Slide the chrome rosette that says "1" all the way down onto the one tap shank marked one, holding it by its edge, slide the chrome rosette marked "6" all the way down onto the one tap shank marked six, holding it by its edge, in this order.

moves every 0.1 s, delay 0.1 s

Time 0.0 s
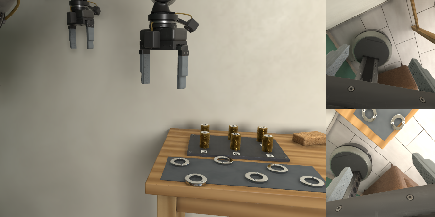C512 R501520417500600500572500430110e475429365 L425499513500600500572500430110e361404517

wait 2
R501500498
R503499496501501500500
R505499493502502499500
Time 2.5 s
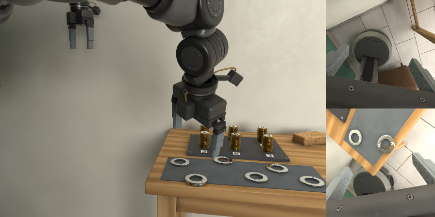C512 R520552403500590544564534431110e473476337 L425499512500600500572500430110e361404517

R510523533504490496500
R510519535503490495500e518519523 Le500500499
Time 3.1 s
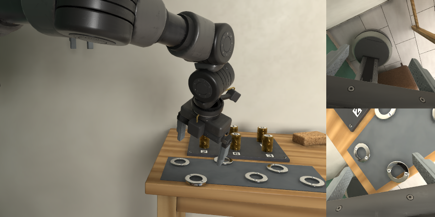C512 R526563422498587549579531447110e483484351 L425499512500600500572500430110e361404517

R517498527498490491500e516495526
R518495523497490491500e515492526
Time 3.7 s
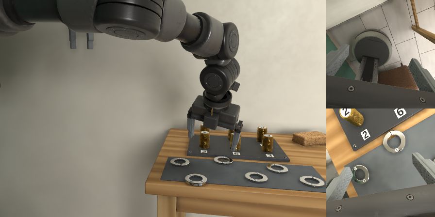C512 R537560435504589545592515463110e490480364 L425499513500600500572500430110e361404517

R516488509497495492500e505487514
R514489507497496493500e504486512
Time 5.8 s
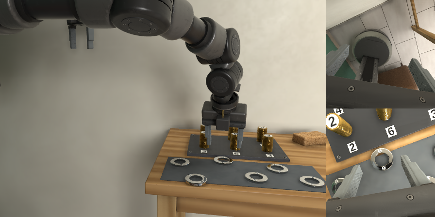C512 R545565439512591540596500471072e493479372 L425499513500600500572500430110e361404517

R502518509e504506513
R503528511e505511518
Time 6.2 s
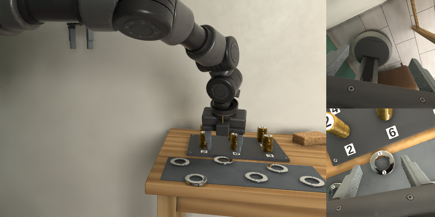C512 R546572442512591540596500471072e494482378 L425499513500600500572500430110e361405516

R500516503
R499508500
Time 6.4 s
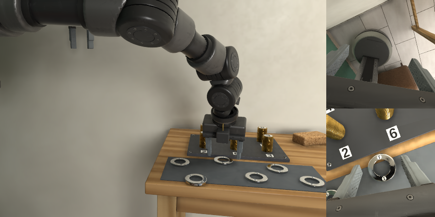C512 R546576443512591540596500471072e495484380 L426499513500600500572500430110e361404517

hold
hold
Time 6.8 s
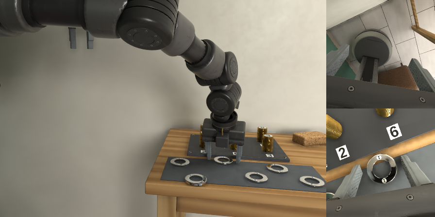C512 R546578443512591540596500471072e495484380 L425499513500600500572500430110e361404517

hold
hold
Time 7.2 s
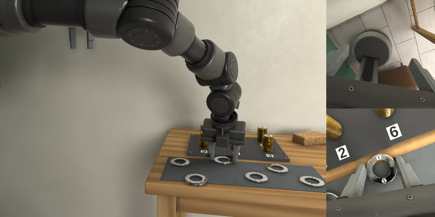C512 R546578443512591540596500471054e495484380 L425499513500600500572500430110e361404517

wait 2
R500488500
R500475501500501500500
R502457504501504499500
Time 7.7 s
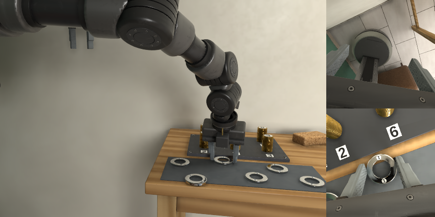C512 R546576443512591540596500471054e495482379 L425499513500600500572500430110e361404517

R503449509500507500500
R508448520500511500500
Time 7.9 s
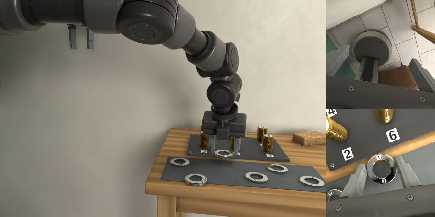C512 R546567444514590540595500468054e494478377 L425499513500600500572500430110e361404517

R513457532500514500500
R518471544500516500500
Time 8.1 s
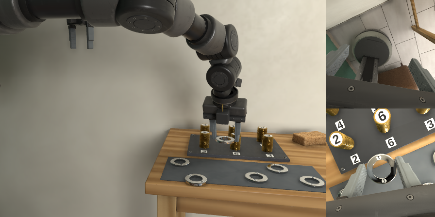C512 R548558448517590539592500461054e495475380 L425499512500600500572500430110e361404517

R521484551500516500500e508492554
R522493555500516500500e506497565
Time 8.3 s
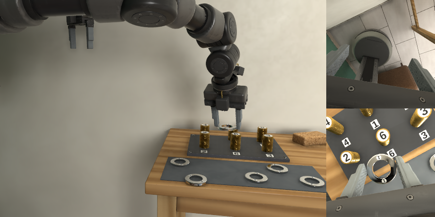C512 R551553456520591537587500451054e496474390 L425499512500600500572500430110e361404517

R522497556500516500500e502500570
R521500555500516499500
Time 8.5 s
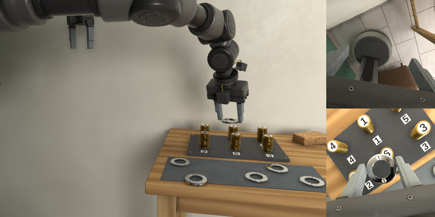C512 R556552467524591535582501443054e497473403 L425499513500600500572500430110e361404517

R521500552499515499500
R518499543499512499500
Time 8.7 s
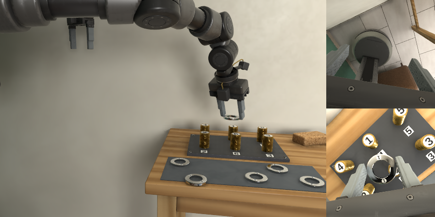C512 R560552477527591532576501435054e496475417 L425499513500600500572500430110e361404517

R513500533500509499500
R507500517500505499500
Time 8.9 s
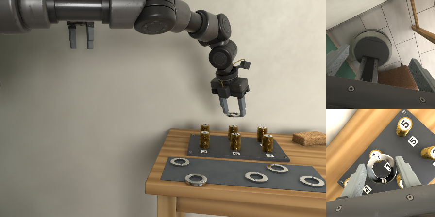C512 R563552485529591530571500429054e493477430 L425499513500600500572500430110e361404517

R503500506
hold
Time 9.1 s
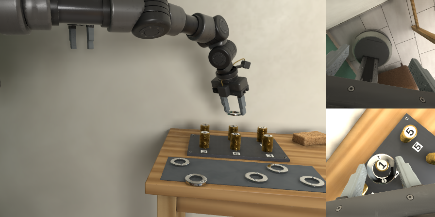C512 R564552488531591529568500427054e491478433 L425499513500600500572500430110e361404517

hold
hold
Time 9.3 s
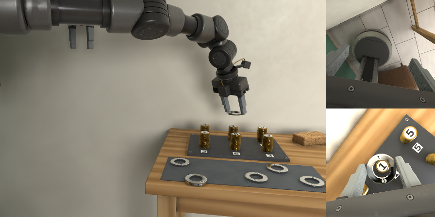C512 R564552488531591529568500427054e491478433 L425499512500600500572500430110e361404517

R499510501
R499521501
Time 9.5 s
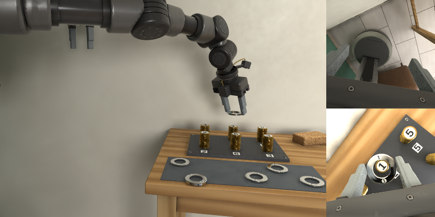C512 R564552488531591529568500427054e491479434 L425499513500600500572500430110e361404517

R499528501
R500525501
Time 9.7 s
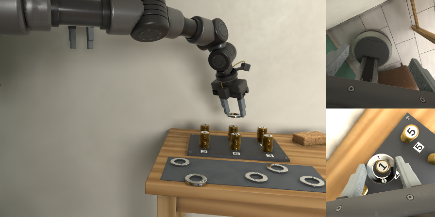C512 R564557488531591529568500427054e491482435 L425499513500600500572500430110e361404517

R500516501
hold
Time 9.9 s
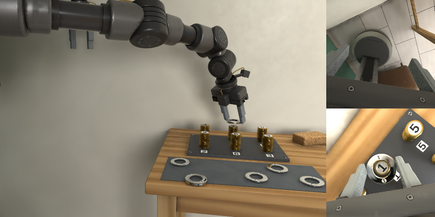C512 R564562488531591529568500427054e490485436 L425499513500600500572500430110e361404517

hold
hold
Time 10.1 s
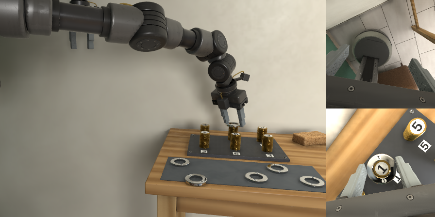C512 R564562488531591529569500427054e490485436 L425499513500600500572500430110e361404517

hold
hold
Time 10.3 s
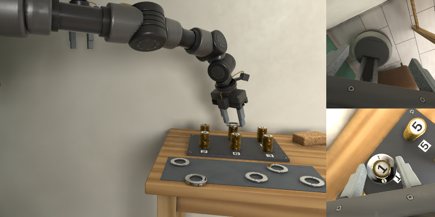C512 R564562488531591529568500427054e490485436 L425499513500600500572500430110e361404517

R500500500
R499501500
R499502500
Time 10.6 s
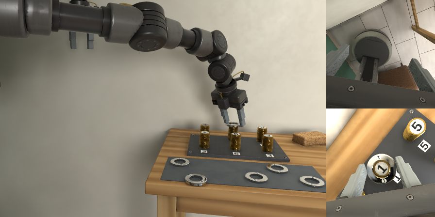C512 R564562488531591529568500427054e490485436 L425499513500600500572500430110e361404517

R500503500
R500504500
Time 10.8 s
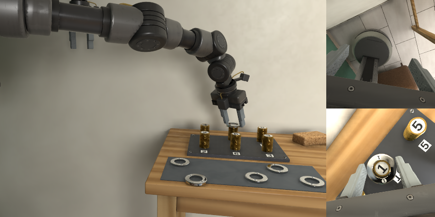C512 R564563488531591529568500427054e490486436 L425499513500600500572500430110e361404517

R500505500
R499506500
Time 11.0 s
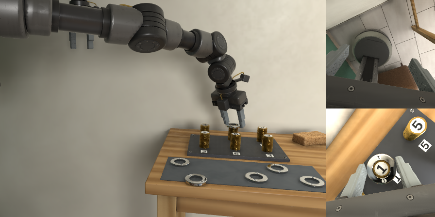C512 R564564488531591529568500427054e490487437 L425499513500600500572500430110e361404517

R500506500
R500506500
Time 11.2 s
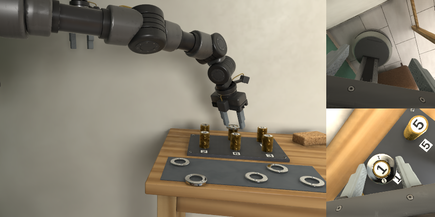C512 R564565488531591529568500427054e489488437 L425499513500600500572500430110e361404517

R500506500
R500506500
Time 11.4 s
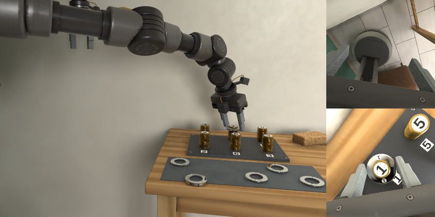C512 R564566488531591529569500427054e489489438 L425499513500600500572500430110e361404517

R500506500
R500506500
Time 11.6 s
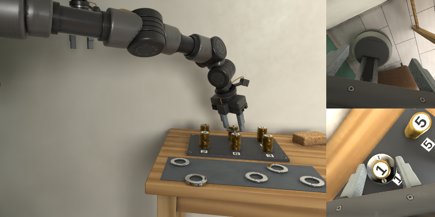C512 R564568488531591529569500427054e489490439 L425499513500600500572500430110e361404517

R499506500e500503499
R499506500e500503499
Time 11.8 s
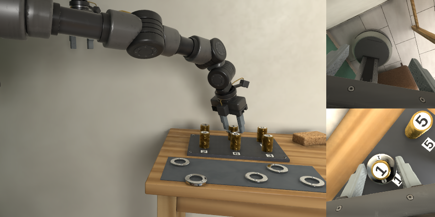C512 R564569488531591529568500427054e488491439 L425499513500600500572500430110e361404517

R500506500e499504501
R500506500
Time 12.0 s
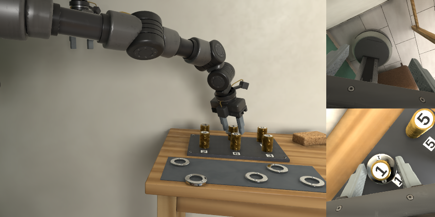C512 R564570488531591529568500427054e488491439 L425499513500600500572500430110e361404517

R500506500
R500505500
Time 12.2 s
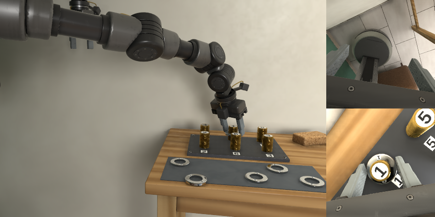C512 R564571488531591529568500427054e488492439 L425499513500600500572500430110e361404517

R500506500
R500506500
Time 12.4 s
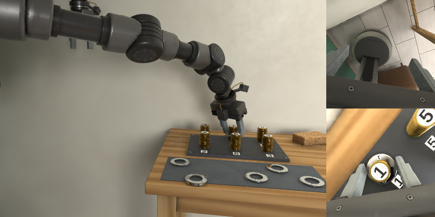C512 R564572488531591529568500427054e487493440 L425499513500600500572500430110e361404517

R499507500
R500506500
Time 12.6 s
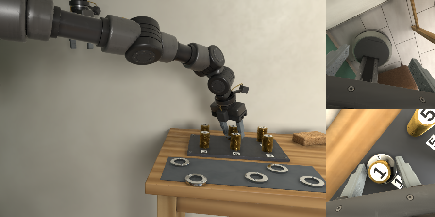C512 R564574488531591529568500427054e487495441 L425499513500600500572500430110e361404517

R500506500
R500505500
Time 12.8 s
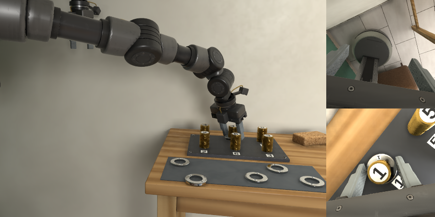C512 R564575488531591529569500427054e486496442 L425499513500600500572500430110e361404517

hold
hold
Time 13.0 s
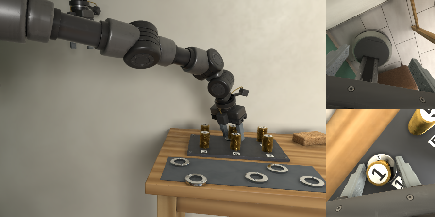C512 R564576488531591529568500427054e486497442 L425499513500600500572500430110e361404517

hold
R499502500500500500514
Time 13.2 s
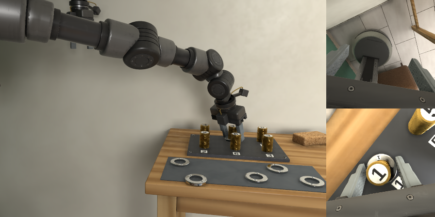C512 R564576488531591529568500427054e486497442 L425499513500600500572500430110e361404517

hold
hold
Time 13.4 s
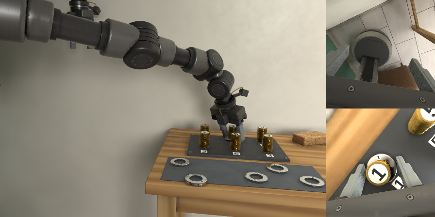C512 R564576487531591529568500427068e486497442 L425499512500600500572500430110e361404517

hold
R499500502 L500500501
R499489502
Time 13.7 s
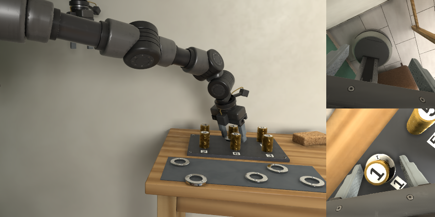C512 R564576487531590529568500427067e486497441 L425499512500600500572500430110e361404517

R499475501500500500504
R498458496
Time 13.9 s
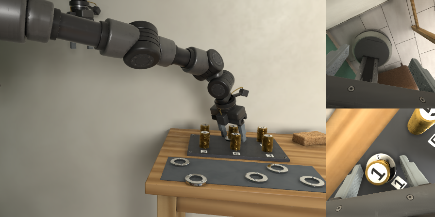C512 R564575488531591529569500427068e486496442 L425499513500600500572500430110e361404517

R494451488
R486461473
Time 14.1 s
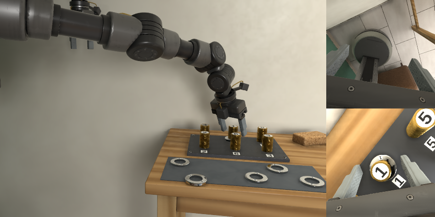C512 R564566488531590529568500427072e492485432 L425499513500600500572500431110e361404517

R478478459
R472493448499500502500 L500500500
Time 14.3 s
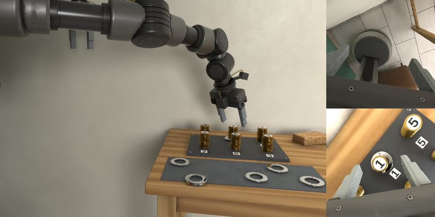C512 R561559482531590529568500427072e496481417 L425499513500600500572500430110e361404517

R470499445498500503500
R469503444497500503500
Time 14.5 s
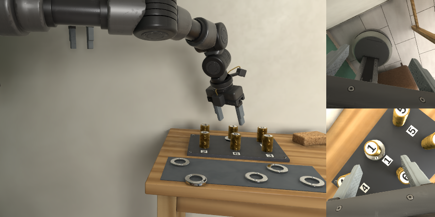C512 R556558473531591528568500427072e497479403 L425499512500600500572500430110e361404517

R468505445497500504500
R467506444497500504500
